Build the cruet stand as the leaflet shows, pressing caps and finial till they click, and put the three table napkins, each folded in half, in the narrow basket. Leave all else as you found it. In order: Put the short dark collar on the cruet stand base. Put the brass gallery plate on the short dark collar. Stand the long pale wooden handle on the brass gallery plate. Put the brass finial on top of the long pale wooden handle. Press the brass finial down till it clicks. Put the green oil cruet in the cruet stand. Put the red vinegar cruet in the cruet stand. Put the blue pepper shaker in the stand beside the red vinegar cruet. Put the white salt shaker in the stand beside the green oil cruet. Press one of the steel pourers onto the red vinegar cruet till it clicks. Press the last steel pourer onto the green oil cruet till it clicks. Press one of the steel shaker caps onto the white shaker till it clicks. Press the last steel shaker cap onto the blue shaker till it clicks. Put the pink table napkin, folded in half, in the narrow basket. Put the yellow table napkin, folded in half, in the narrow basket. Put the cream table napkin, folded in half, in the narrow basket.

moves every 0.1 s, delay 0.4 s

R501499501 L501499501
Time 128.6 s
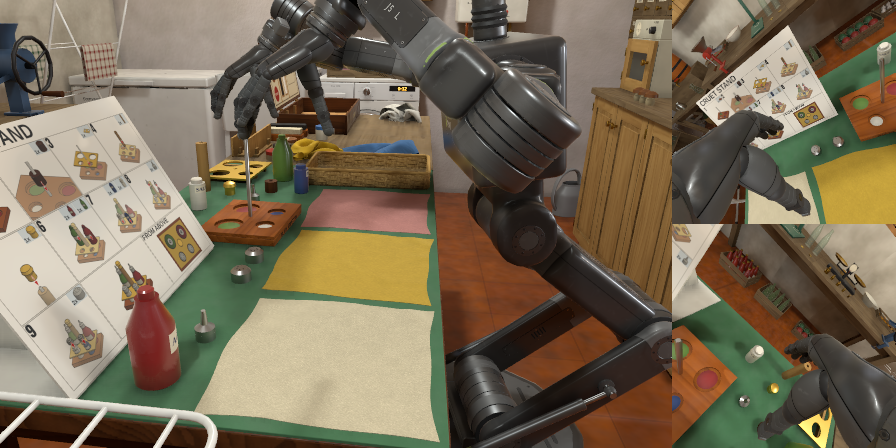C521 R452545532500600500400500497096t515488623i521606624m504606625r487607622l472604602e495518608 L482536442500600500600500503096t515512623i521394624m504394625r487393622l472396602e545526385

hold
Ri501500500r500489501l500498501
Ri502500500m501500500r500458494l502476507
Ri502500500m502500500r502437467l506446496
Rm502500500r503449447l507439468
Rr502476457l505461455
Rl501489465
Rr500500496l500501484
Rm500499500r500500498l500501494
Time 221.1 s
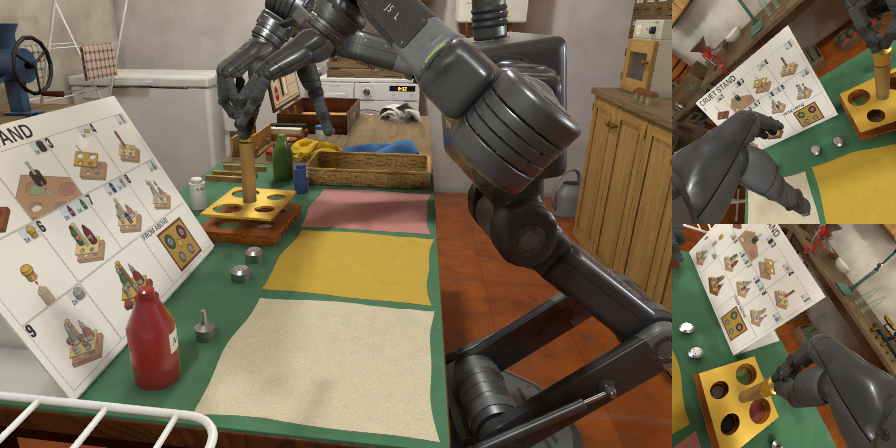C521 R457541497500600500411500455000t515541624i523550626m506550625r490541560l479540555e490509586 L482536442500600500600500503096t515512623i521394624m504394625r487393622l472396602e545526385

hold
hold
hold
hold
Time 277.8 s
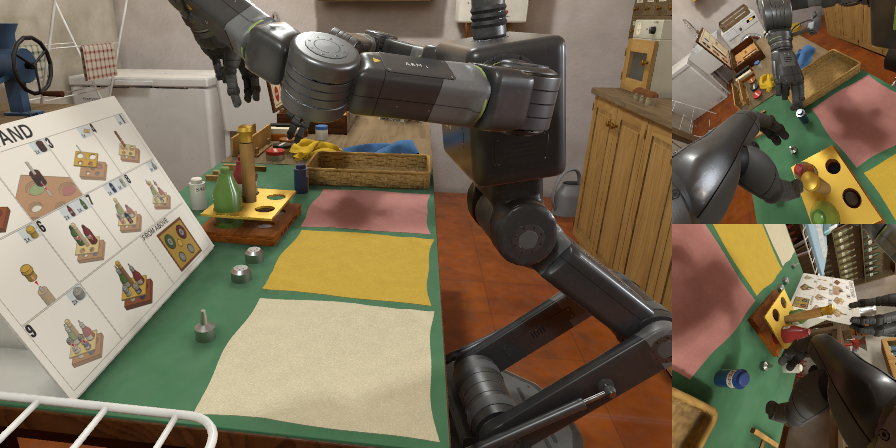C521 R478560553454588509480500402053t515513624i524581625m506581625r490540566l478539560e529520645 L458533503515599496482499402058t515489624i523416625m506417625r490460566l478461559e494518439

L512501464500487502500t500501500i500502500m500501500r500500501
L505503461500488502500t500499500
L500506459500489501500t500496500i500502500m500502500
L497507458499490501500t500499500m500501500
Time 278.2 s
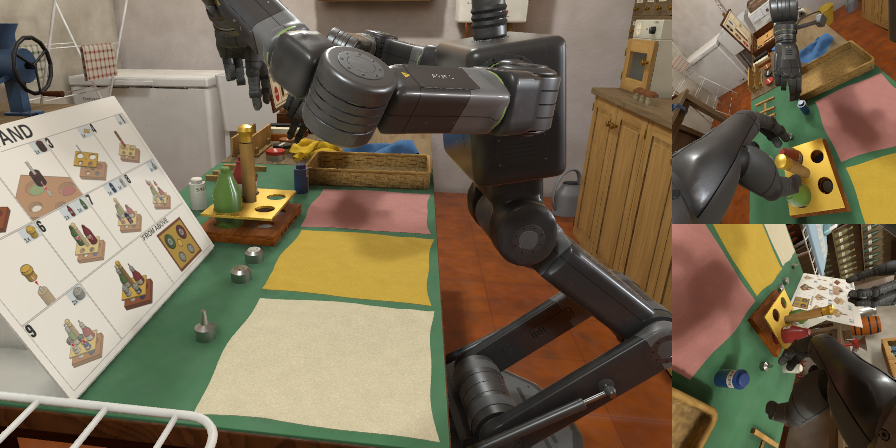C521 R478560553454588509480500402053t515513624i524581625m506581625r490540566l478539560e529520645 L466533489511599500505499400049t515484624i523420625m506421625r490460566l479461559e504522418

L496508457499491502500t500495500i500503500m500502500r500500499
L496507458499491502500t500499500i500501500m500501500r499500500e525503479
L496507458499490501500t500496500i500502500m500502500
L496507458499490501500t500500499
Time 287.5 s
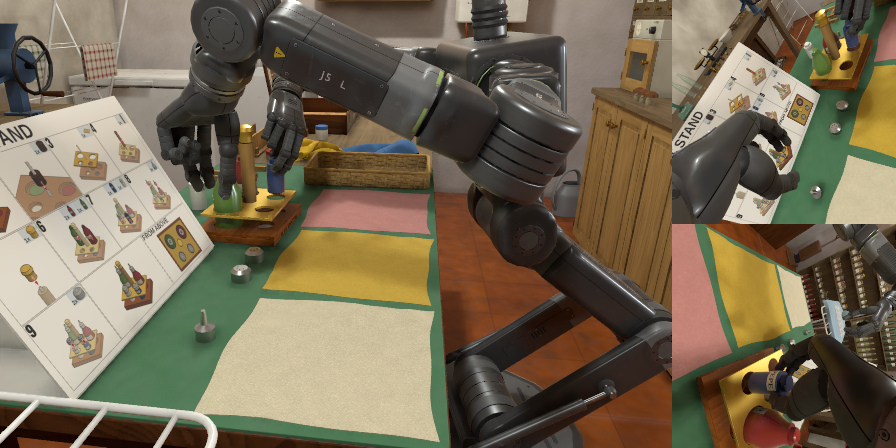C521 R470565504460590483537499407027t515525624i524567626m506566625r490542556l478542551e495520609 L461547411500600500566500425036t515479624i523428626m506428625r490460566l479461560e546529385

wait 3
R501499501
R501501502501500499500
R500502502
R500501501500500499500
R501502501
R501503501500500499500
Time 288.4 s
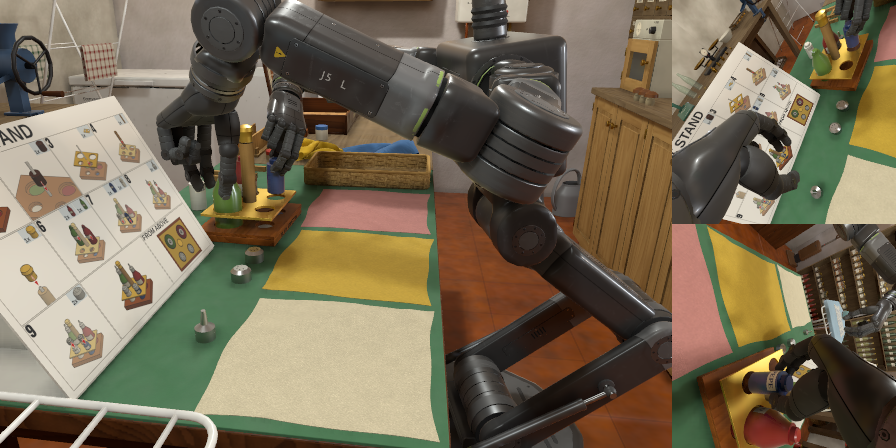C521 R470566504460590483537499407027t515525624i524567626m506566625r490542556l478542551e495520609 L461547411500600500566500425036t515479624i523428626m506428625r490460566l479461560e546529385

R501503501
R501503501
R501504501
R501504501
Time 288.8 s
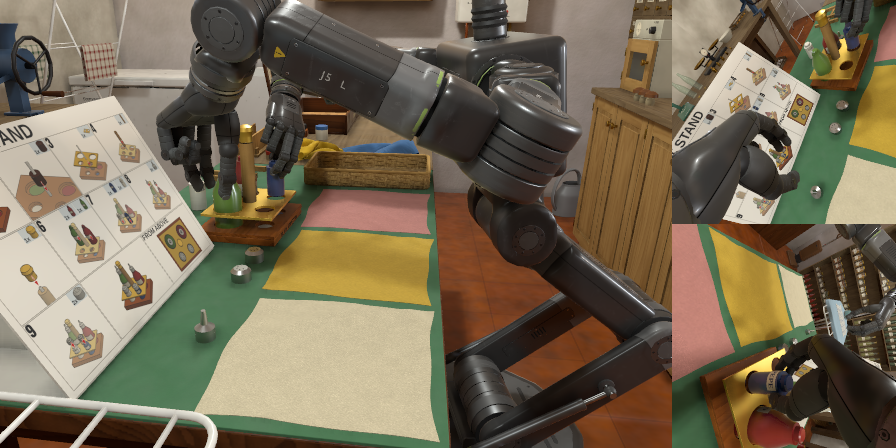C521 R470567504462591484537499407027t515525624i524567626m506566625r490542556l478542551e495521609 L461547411500600500566500425036t515479624i523428626m506428625r490460566l479461560e546529385

R501503501
R501503501
R501504501
R501504501
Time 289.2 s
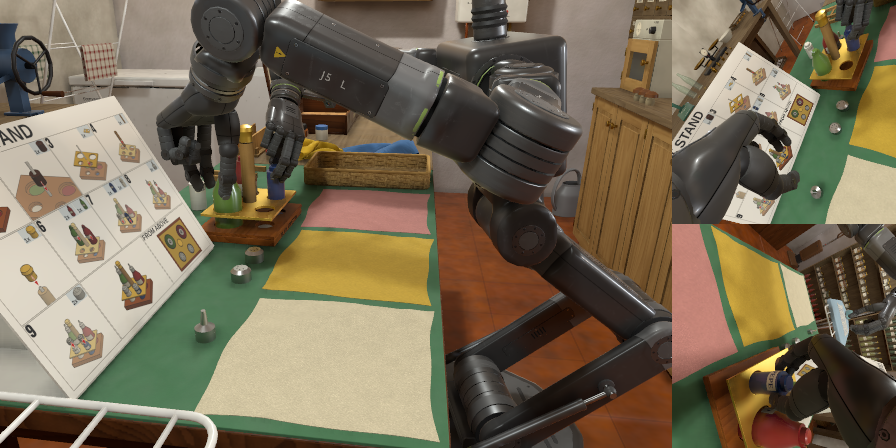C521 R470569504462591484537499407027t515525624i524567626m506566625r490542556l478542551e495522609 L461547411500600500566500425036t515479624i523428626m506428625r490460566l479461560e546529385

R501503501
R501503501
R501504501
R501504501
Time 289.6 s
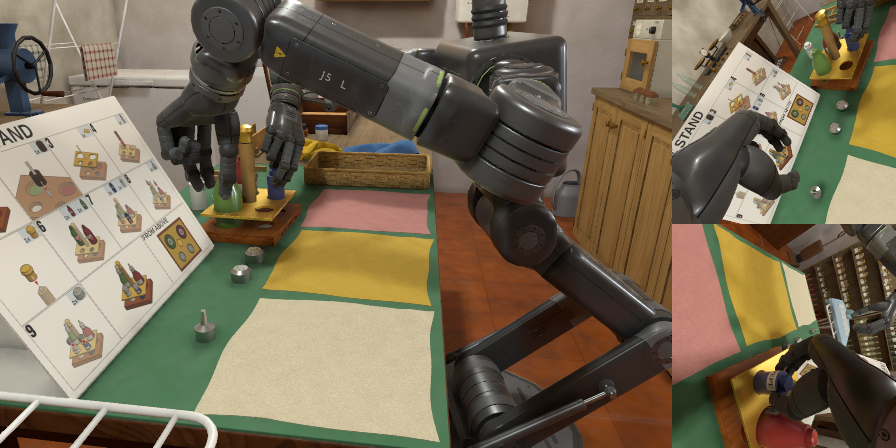C521 R470572504462591484537499407027t515525624i524567626m506566625r490542556l478542551e495523609 L461547411500600500566500425036t515479624i523428626m506428625r490460566l479461560e546529385

R501504501
R501503501
R501503501e499499498
R501504501e499499498
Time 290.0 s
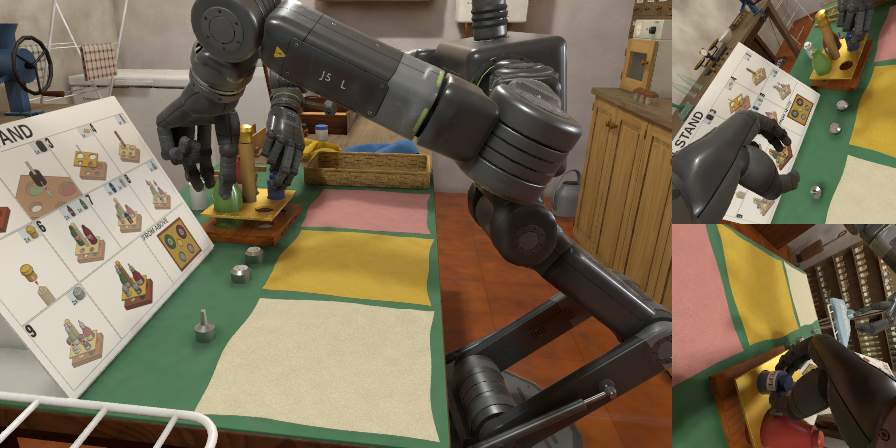C521 R470574504462591484537499407027t515525624i524567626m506566625r490542556l478542551e495524609 L461547411500600500566500425036t515479624i523428626m506428625r490460566l479461560e546529385

R501504501
R502503501t502517496i498490497r500501500
R502502501
hold
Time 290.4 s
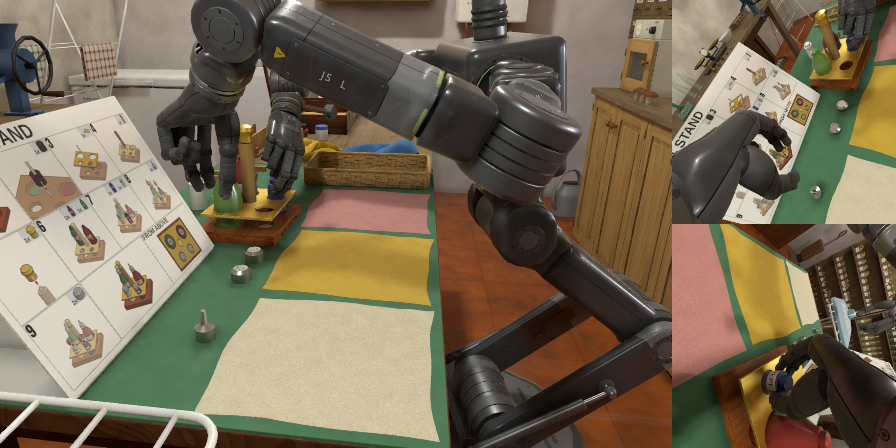C521 R470576504462591484537499407027t515525624i524567626m506566625r490542556l478542551e494525609 L461547411500600500566500425036t515479624i523428626m506428625r490460566l479461560e546529385

hold
R500500501t501509498i500495499m500496499
Rt500501500i501500500m500500501
Rt500499500i500501500m500501500
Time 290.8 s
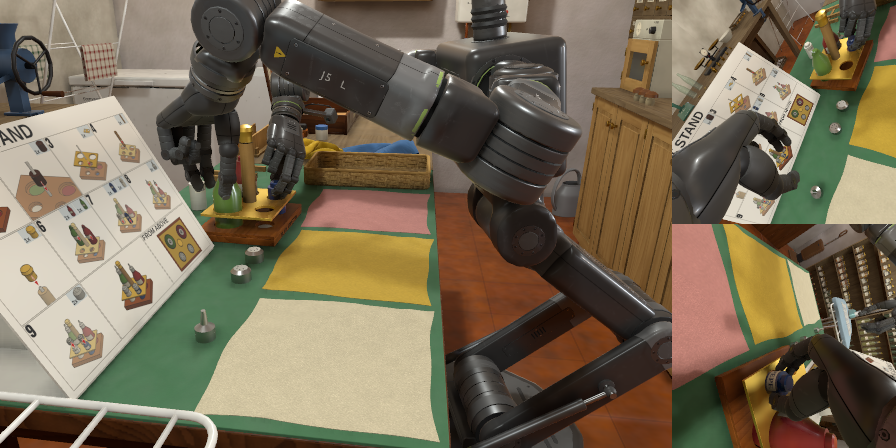C521 R470577504462591484537499407027t515524624i523567625m506566625r490543556l478542551e494525609 L461547411500600500566500425036t515479624i523428626m506428625r490460566l479461560e546529385

Rt500499500i499502500m500502500
Rt500498500i499502500m500502499
Rt500497500i500503500m500503500
Rt500492500i500509500m500509500r500498503l500499503
Rt500494500i501511500m500508500r500499503
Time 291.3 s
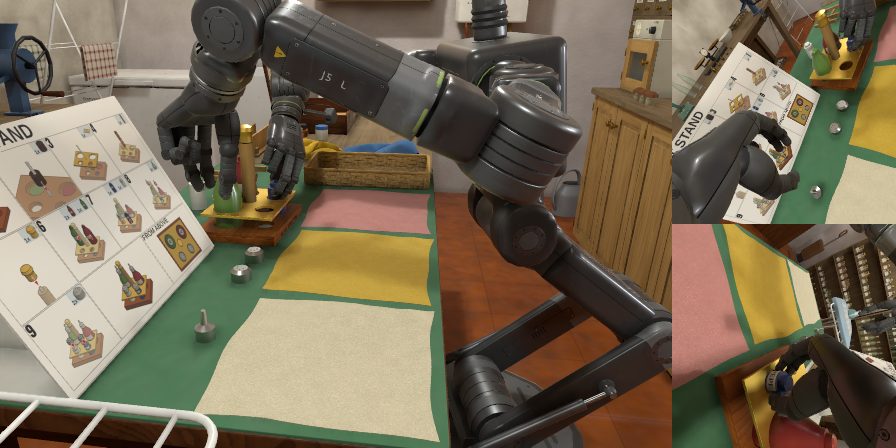C521 R470577504462591484537499407030t515523625i524568626m506567626r490543556l478542551e494525609 L462547411500600500566500425036t515479624i523428626m506428625r490460566l479461560e546529385

Rt500497500i501510500r500498506l501498506
Ri501506499r500500504l500499503
Rr500500502
Rr500500502l500500502
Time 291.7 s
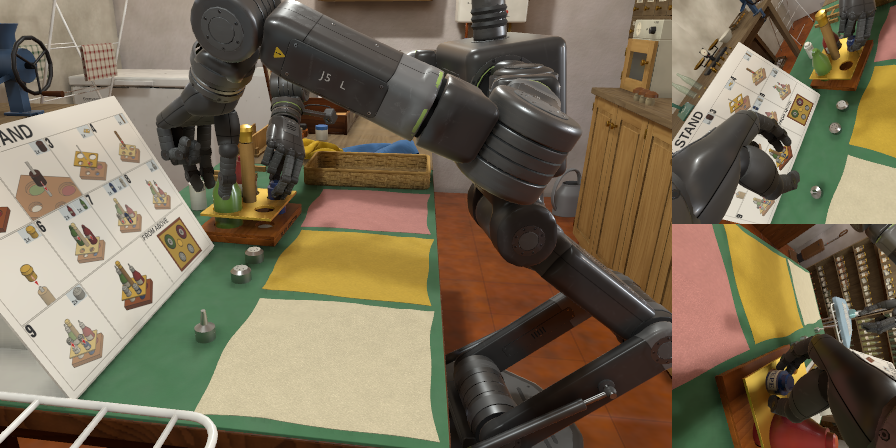C521 R470578504462591484537499407037t515519625i523571626m506572625r490543557l478542551e494526609 L461547411500600500566500425036t515479624i523428626m506428625r490460566l479461560e546529385

Ri500499500
Ri500496501r500500502
Rr500500502l501500502
Ri500496501
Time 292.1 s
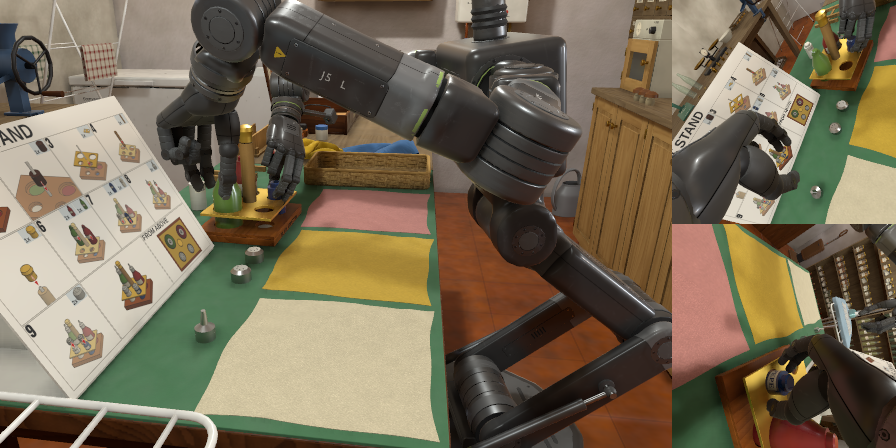C521 R470578504462591484537499407048t515516625i524582625m506577625r490541562l478540556e494526609 L461547411500600500566500425036t515479624i523428626m506428625r490460566l479461560e546529385

hold
R501497501r500499501l500499501
R502492501
R503484502i500499499
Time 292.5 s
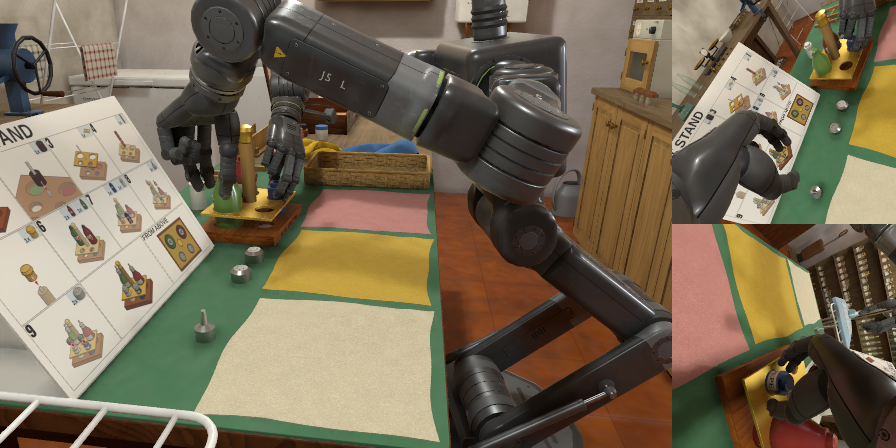C521 R470577504462591484537499407047t515516625i524578626m506577625r490541565l479540559e494526609 L461547411500600500566500425036t515479624i523428626m506428625r490460566l479461560e546529385

R505476503i500500499
R507471506i500501500
R510470511e507484510
R508471517500502500500e510483514
R503476522500506500500
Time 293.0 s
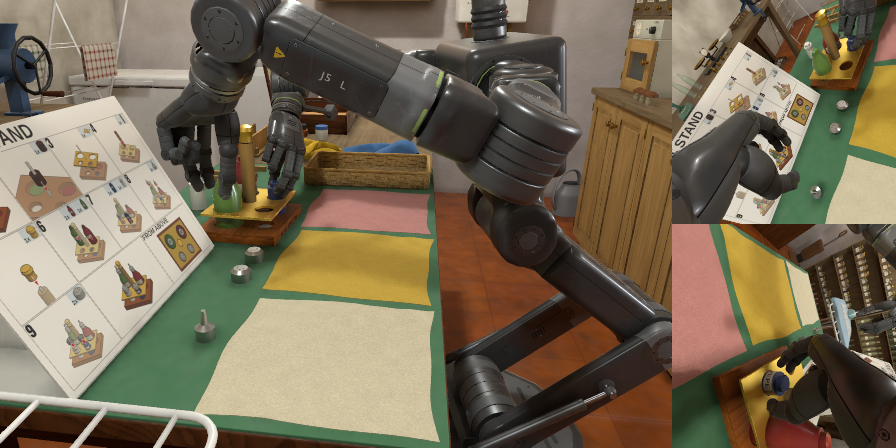C521 R470574504462591484537499407046t515516625i524576626m506577625r490540566l478539560e495524609 L461547411500600500566500425036t515479624i523428626m506428625r490460566l479461560e546529385

R497481525500510499500
R491485527500513499500
R488486528501514499500
R487487529501515499500
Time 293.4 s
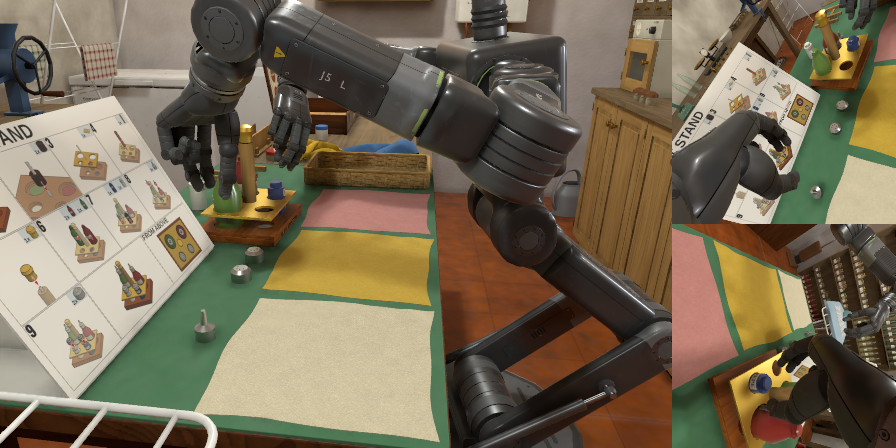C521 R473562509462591484536499407046t515516625i524577626m506577625r490540566l478539560e498518613 L461547411500600500566500425036t515479624i523428626m506428625r490460566l479461560e546529385

R487487528501515500500e514489514
R487488527501515500500
R483491522500515499500t500499500i500501500m500501500
R478496514500515499500
